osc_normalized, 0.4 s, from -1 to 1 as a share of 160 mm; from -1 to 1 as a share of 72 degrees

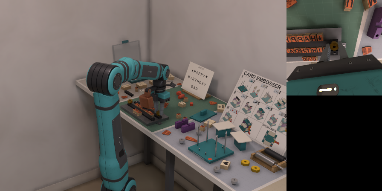R 493 56 850, 0 0 -100, -19 -98 0, 25. Camera -1311 -1061 1904, 75 51 -41, 56 -83 0

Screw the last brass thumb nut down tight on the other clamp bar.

[0.000, -0.001, 0.000, -0.001, 0.001, -0.616, 0.99]
